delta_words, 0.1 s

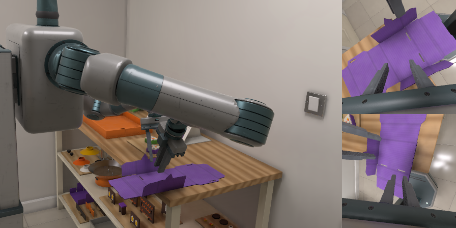R -12 514 1205, -25 89 39, 47 46 -76, 19. L -12 539 1350, 16 94 -30, -98 12 -14, 60. Base. Camera 1482, 1 25 97, 100 -6 0

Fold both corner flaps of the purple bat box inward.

R left 6 down 7 near 14 tipnear 4 ccw 1 tipright 1 open 7 L left 31 up 15 tipaway 3 cw 22 tipright 5 close 4 B500500500
